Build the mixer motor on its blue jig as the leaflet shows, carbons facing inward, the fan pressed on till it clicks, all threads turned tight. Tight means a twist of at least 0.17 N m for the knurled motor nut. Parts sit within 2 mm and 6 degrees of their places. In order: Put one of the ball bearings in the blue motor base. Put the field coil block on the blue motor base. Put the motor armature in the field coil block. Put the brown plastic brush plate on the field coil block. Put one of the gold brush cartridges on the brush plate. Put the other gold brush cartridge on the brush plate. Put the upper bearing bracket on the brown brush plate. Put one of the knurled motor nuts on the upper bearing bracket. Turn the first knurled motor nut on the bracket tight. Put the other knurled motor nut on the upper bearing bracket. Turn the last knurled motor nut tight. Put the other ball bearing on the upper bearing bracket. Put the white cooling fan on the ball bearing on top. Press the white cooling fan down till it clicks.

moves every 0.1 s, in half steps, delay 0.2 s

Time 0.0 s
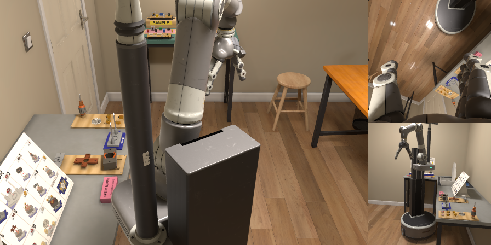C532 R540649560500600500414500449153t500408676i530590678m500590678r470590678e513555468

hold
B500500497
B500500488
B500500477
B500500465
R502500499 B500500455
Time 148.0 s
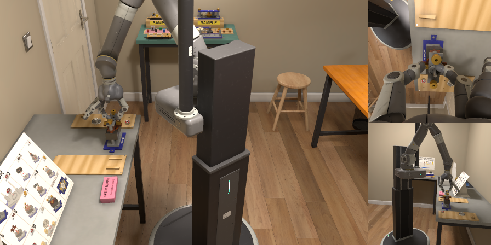C532 R416720614500600500400500502017t500478676i530624657m500518677r470625657e470568614

R507500467t500503499
R497500461t500504499m500503501
R479500463
R475500471t500507498
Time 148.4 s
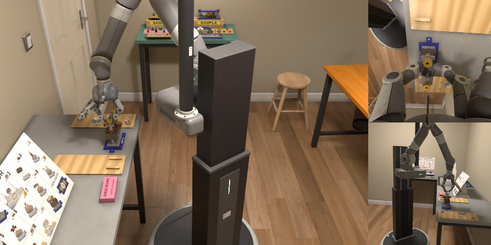C532 R416720610500600500400500501023t500473677i530624657m500519678r470625657e470568611

R514500486t500509497
R554500501t500509497
R541498513t500505499
R503498523t500500501
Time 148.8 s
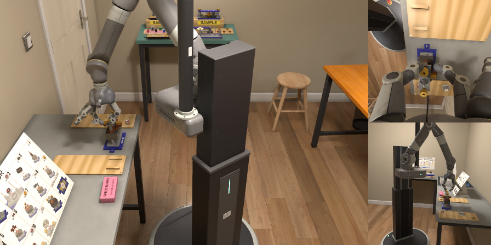C532 R417720605500600500400500501019t500478675i530624657m500520678r470625657e471567609

R491502533t500498501
R501502540t500497501m500495499
R521500537m500494498
R527500527m500492498
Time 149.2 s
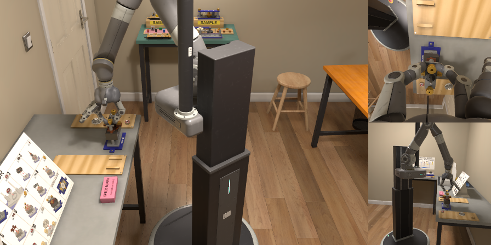C532 R419720610500600500400500501023t500479676i530624657m500525679r470625657e472567612

R486500514m500489497
R446500499m500489497
R460500485m500496499
R498500478m500502501
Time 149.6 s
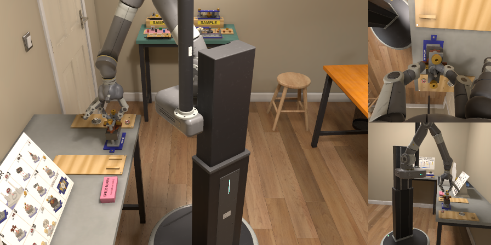C532 R418720615499600500400499502019t500477676i530624657m500519678r470625657e470568614

R508498468t500503499
R497500461t500504499m500503501
R479502463t500505498
R475500471t500507498
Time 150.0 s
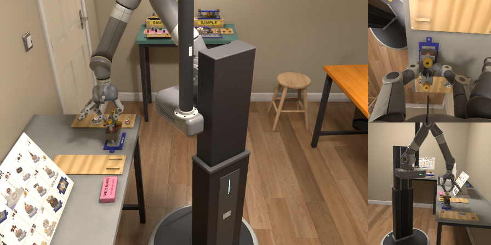C532 R416720610500600500400500501023t500473677i530624657m500519678r470625657e470568611

R513498487t500509498
R552500502t500509498
R541500513t500505499
R502498522t500499500
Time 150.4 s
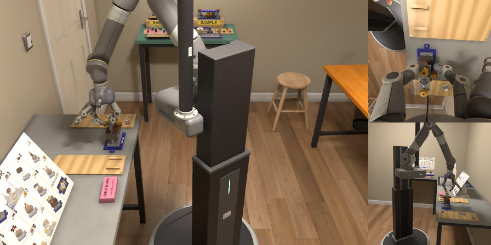C532 R417720605500600500400500501019t500478676i530624657m500520678r470625657e471567609

R491502533
R503502539m500495498
R523500535m500494498
R526498526m500492498
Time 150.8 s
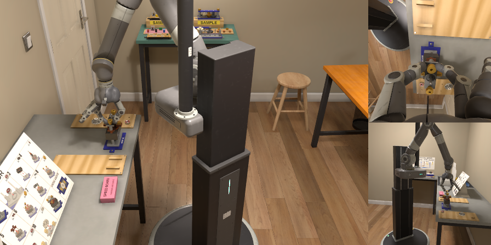C532 R419720611500600500400500501024t500478675i530624657m500526679r470625657e472567612

R486500514t500499500m500489497
R446500499m500488497
R462502487m500495498
R498500478m500501500
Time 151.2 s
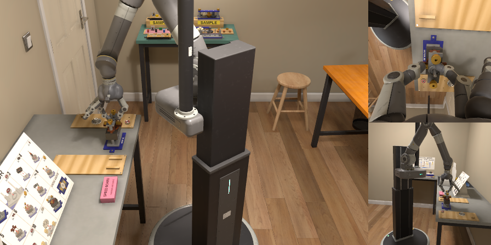C532 R418720615499600500400499502019t500478676i530624657m500519678r470625657e470568614

R508498468m500504501
R497500461t500504499
R479500463t500505499
R475500471t500505499i500499501m500498500r500499501
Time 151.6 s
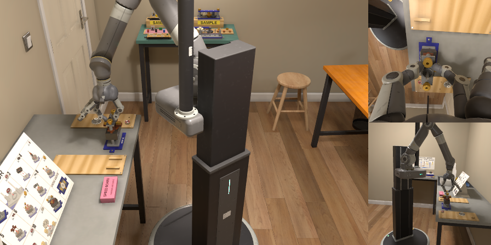C532 R416720610500600500400500501022t500473676i530624657m500519677r470625657e470568611

R513500487t500509497i500494505m500493498r500494505
R552498502t500509497i500493506m500492497r500493506
R541498513t500502500i500502499m500503501r500501499
R503498523
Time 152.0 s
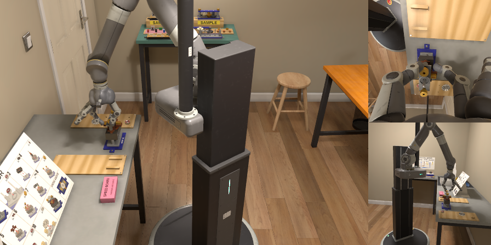C532 R419720605500600500400500501014t500479675i530620661m500516676r470620660e471567609

R495502535
R504502540
R521500537m500495499
R527500527m500492498
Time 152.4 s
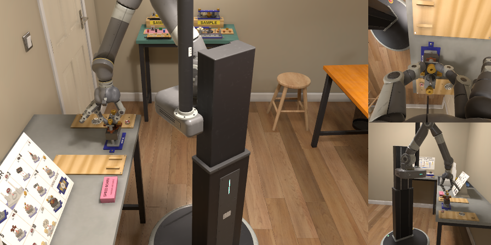C532 R419720611499600500400499501026t500477676i530624657m500527680r470624657e472567612

R501502517m500490497
R471502508m500489497
R471500502
Rm500501500
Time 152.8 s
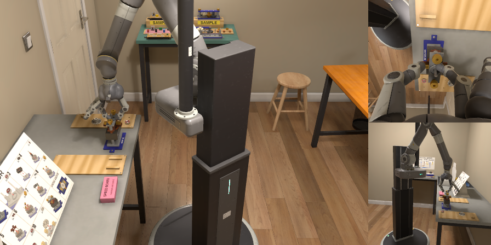C532 R419720615500600500400500502019t500477676i530624657m500519678r470624657e472567614

Rm500503501
hold
Rt500496500m500505501
R499500498500492500500t500494500m500506500
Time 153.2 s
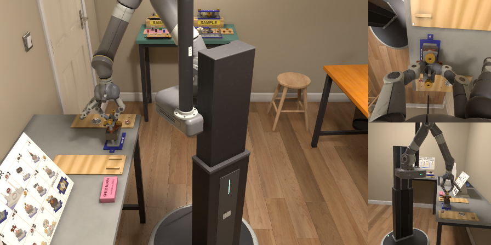C532 R418720615500600500400500501019t500477676i530624657m500519678r470624657e471568614

R499500493500482500500t500495500
R500502487500468500500
R499502483500454500500
R499502480500450500500m500501500
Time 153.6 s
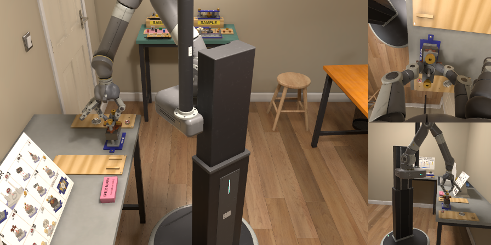C532 R417720614500600500401500487030t500472676i530624657m500525678r470624657e471568615

R500502484500456500500
R501502489500470500500
R499500493500482500500
R499500496500492500500
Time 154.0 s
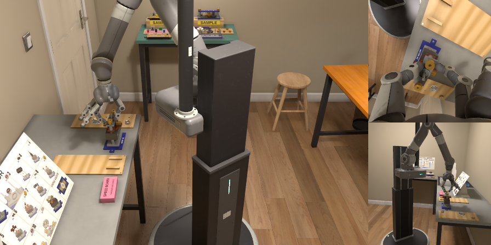C532 R417721610500600500410500456031t500472676i530624657m500526678r470624657e471569616

hold
hold
hold
Rt500506500m500495500
R501500502
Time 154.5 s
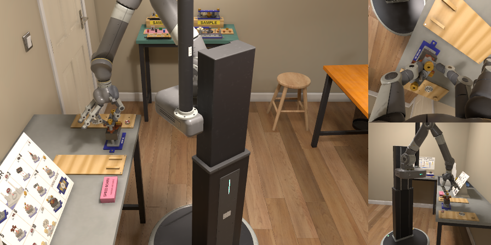C532 R417721610500600500412500453031t500472676i530624657m500526678r470624657e471569616

Rm500495500
R500500500500502500500t500500499m500495500
R500500500500514500500m500499500
R500500500500530500500t500517493i500497503m500477490r500497503
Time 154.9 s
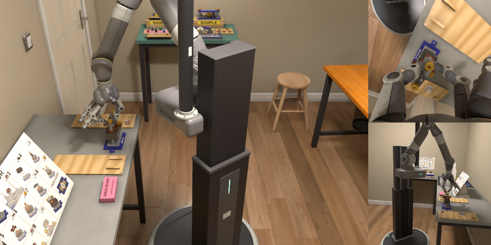C532 R417721610500600500411500454023t500476676i530624657m500521678r470624657e471569616

R500500500500536500500t500533484i500493506m500456474r500494505
R500498500500536500500t500543476m500443458r500493506
R500498500500536500500i500492506r500492506
R499498498500538500500i500492506r500492506
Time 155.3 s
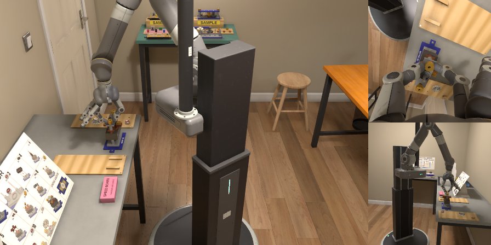C532 R417721610500600500402500481017t500479675i530618662m500519677r470618662e470568614

R499496498500538500500i500492506r500492506
R497498500500536500500i500492505r500492505
R499498498500536500500i500492505r500492505
R498496501500536500500i500492505r500492505
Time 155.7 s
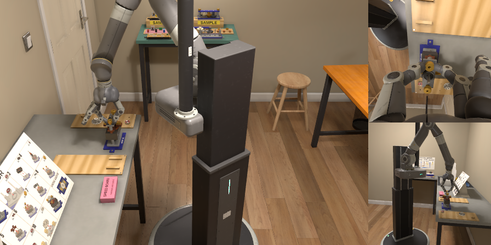C532 R417721610500600500400500510017t500479675i530608669m500519677r470608669e470568611

R497498500500536500500i500492505r500492505
R497498500500536500500i500494503r500492504
R497496500500536500500
R498496501500538500500
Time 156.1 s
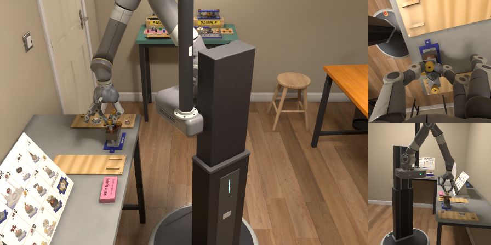C532 R417721610500600500406500534017t500479675i530600674m500519677r470600674e469568609

R497498500500538500500i500497501r500497501
R497498500500536500500
R498496501500536500500i500496501
R498496501500538500500
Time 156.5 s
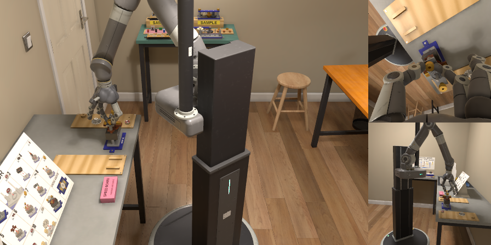C532 R417721610500600500421500562017t500479675i530596676m500519677r470595676e469568606

R498498501500538500500
R498496501500534500500
R498496501500520500500
hold
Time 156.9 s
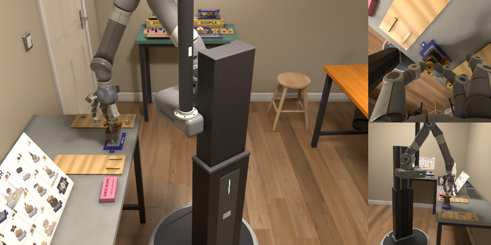C532 R417721610500600500440500580017t500479675i530594676m500519677r470595676e469567604

hold
Rt500531484m500455472
Rt500511496m500483493
Rt500499500m500500501
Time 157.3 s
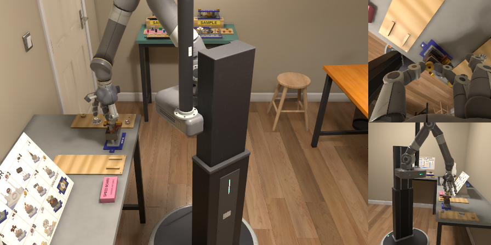C532 R417721610500600500441500581018t500478675i530594676m500519677r470595676e469567604

Rt500498500m500502500
Rt500497500m500503500
R500500500t500497499m500503499
Rt500495500i500514493m500506500r500514493
Rt500495500i500517491r500520489
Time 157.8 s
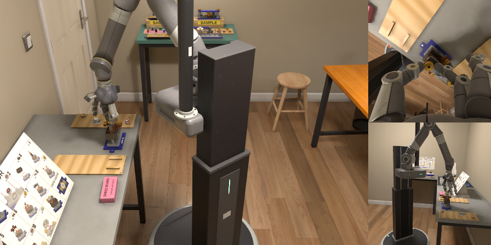C532 R417721610500600500441500580026t500474675i530595676m500523677r470595676e469567604

Rt500497501i500521488r500520488
Ri500515490r500515489
Ri500512491r500511491
Ri500508493
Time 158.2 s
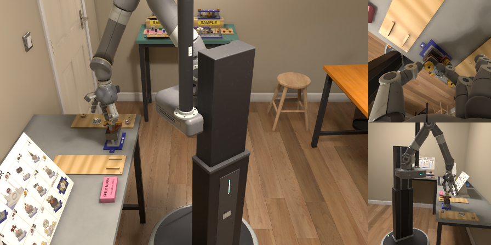C532 R417721610500600500441500580034t500470676i530616664m500527678r470617664e469567604

Rr500504496
Ri500503497r500502498
hold
hold
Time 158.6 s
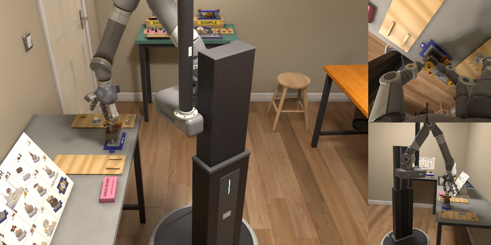C532 R417721610500600500441500580034t500470676i530624657m500527678r470624657e469567604

R500500500500488500500t500505499i500499502m500493499r500499501
R500500500500472500500t500502500i500501500m500499501r500501500
R500500500500452500500t500507498i500497503m500490497r500498502
R500500500500440500500t500499500i500500499m500502500r500501500
R500498500500450500500m500503501
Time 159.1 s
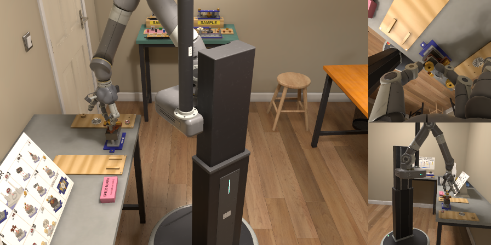C532 R417721610500600500429500570029t500472676i530625657m500524678r470625657e469568606

R500498500500468500500i500505496
R500500500500486500500t500499501i500503497
Ri500503497m500501500
R500500500500500500500i500505496
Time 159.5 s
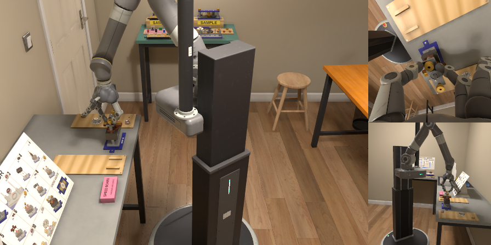C532 R417721610500600500410500543030t500472675i530621660m500525678r470624657e469568608

Ri500505496
Rt500505500m500496500
Rt500506500m500495500
Rm500495500
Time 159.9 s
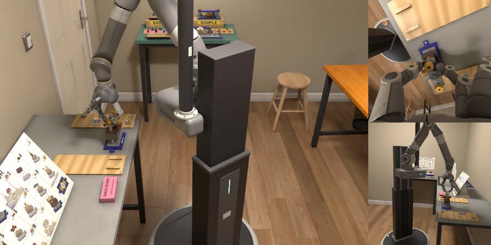C532 R417721610500600500410500543030t500473676i530624658m500525678r470624657e469568608

Rt500501500m500495500
Rm500495500
Rt500502499m500499499
Rt500519493i500498502m500476489r500497503
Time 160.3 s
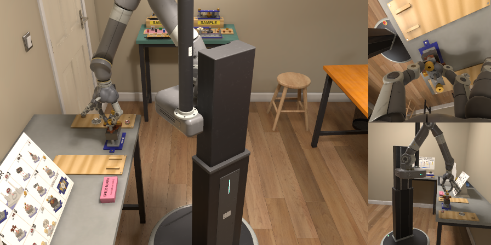C532 R417721610500600500410500543022t500475676i530625657m500520678r470624657e469568608

Rt500534483i500494505m500455473r500493506
Rt500543475i500492506m500443458
R500498500i500492506r500492506
R500498500500502500500i500492506r500492506
R500498500500514500500i500492505r500492506
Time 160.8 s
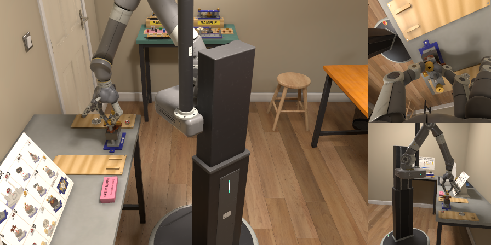C532 R417721610500600500410500543017t500478675i530618663m500518677r470618663e469568608

R500498500500526500500i500492505r500492505
R500498500500530500500i500492505r500492505
R500498500500530500500i500492505r500492505
R500498500500532500500i500492505r500492504
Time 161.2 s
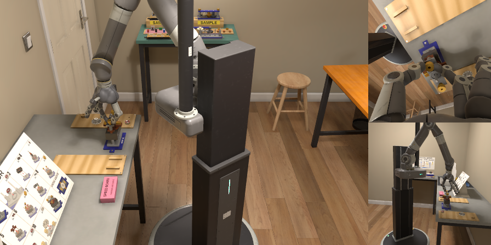C532 R417721610500600500416500555017t500479675i530608669m500518677r470608670e469568606

R500498500499532498500i500491504
R500498500499524498500
R500498500500514500500i500495502r500495502
R500496500500512500500
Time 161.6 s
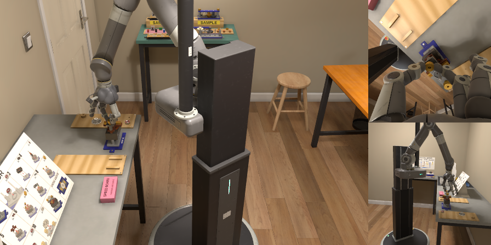C532 R417721610500600500431500572017t500479675i530598675m500518677r470599674e469568605

R500498500500512500500
R500500500500496500500
hold
hold
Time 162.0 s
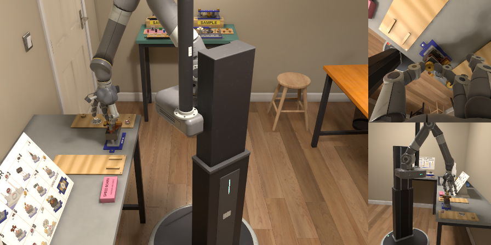C532 R417721610500600500435500576017t500479675i530595676m500518677r470595676e469567604

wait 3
Rt500526488m500462479
Rt500505499m500492498
Rt500499500m500501500
Rt500498500m500502500
Rt500497499m500502499
Rt500495500i500505498m500505500r500505497
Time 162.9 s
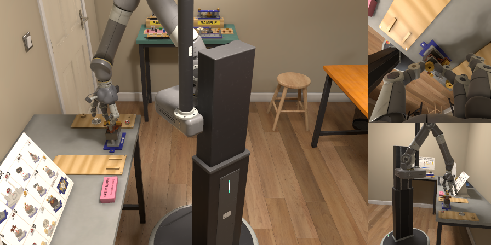C532 R417721610500600500434500575022t500476676i530595676m500521678r470595676e469567604

Rt500494500i500517491m500506500r500516492
Ri500520489m500505501r500517491
Rt500498500i500518488r500516490
Ri500514490r500513490
Ri500509492r500512491
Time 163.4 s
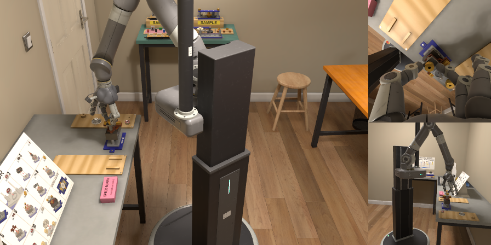C532 R417721610500600500434500575034t500470675i530614665m500527678r470612667e469567604

Ri500506495r500508493
Ri500503497
Rr500502498
Ri500501499
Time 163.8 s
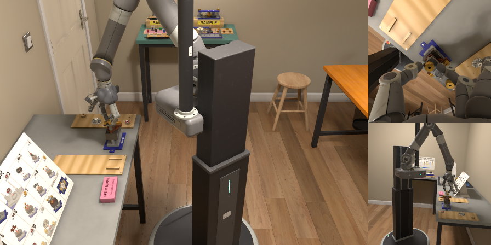C532 R417721610500600500434500575034t500470675i530624658m500527678r470623658e469567604

R500498500t500494500m500506500
R500492500
R500486500
R503486500
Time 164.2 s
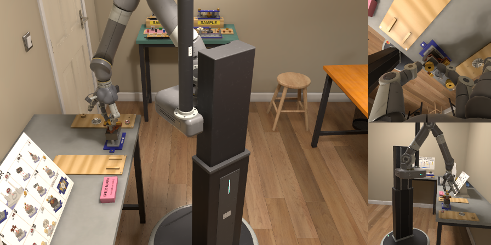C532 R417720610500600500434500575043t500466676i530625657m500532678r470625657e469567604

R503490500
R500494500
hold
hold
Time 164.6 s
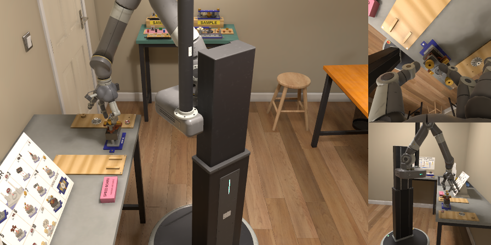C532 R417718610500600500434500575045t500465676i530625657m500533678r470625657e471566604

hold
Rt500494503m500506502
Rt500477506m500522505
Rt500461505m500542503
Rt500451498m500548498
Rm500536495
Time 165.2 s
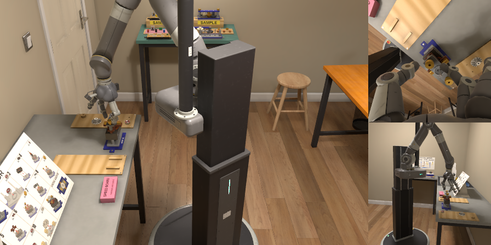C532 R417718610500600500434500575086t500446681i530625657m500555683r470625657e471566604

Rt500477494
Rt500489497
Rt500495498
Rt500500499m500498500
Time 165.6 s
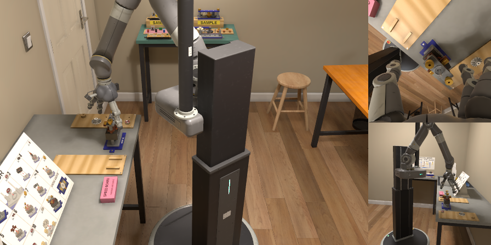C532 R417718610500600500434500575153t500411677i530625657m500589679r470625657e471566604

R502500509500496500500t500510500m500489500
R504502518500492500500t500511500m500489500
R508514539500482500500t500510499m500490499
R513530564500470500500t500508499m500490499
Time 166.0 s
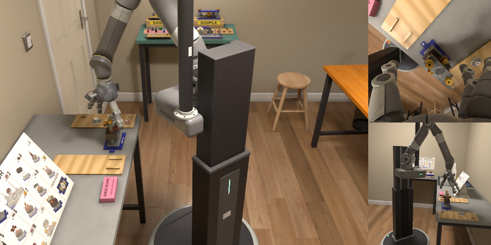C532 R418718611500600500432500573146t500414677i530625657m500583679r470625657e471566605

R517542583500460500500t500507499m500489499
R519550592500456500500t500506500m500488500
R521554593500456500500t500507500m500488500
R519554595500456500500t500507500m500487500
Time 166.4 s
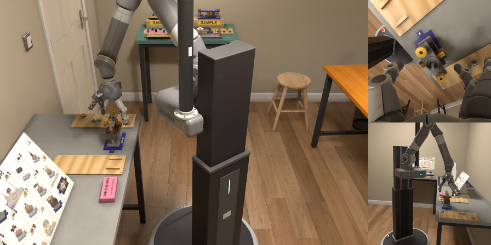C532 R421725626500600500416500554122t500424676i530625657m500569678r470625657e468571618

R519556592500456500500t500508499m500488500
R519558592501456502500t500508499m500488500
R518554580501462502500t500509500m500488496
R514548563500470500500t500509500m500488491
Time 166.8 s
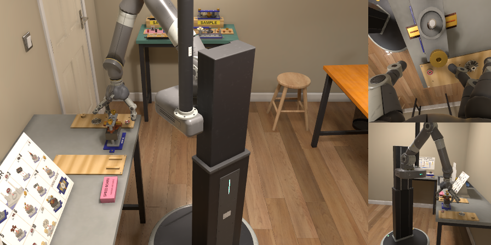C532 R426740649500600500402500518096t500434676i530625657m500553678r470625657e465581636

R508538539500480500500t500510500m500487485
R505530519501492502500t500510500m500488486
R502516506501498502500t500510500m500490491
R500504500t500511495m500497496
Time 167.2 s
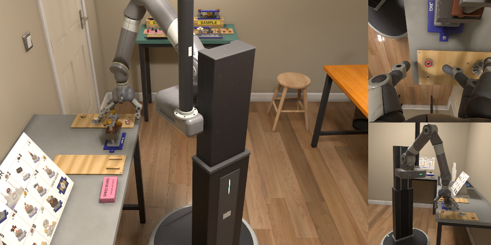C532 R428749659500600499400500502068t500444676i530625657m500535664r470625657e465589646

Rt500512490m500497499
Rt500512485
Rt500513486
Rt500509494m500497499
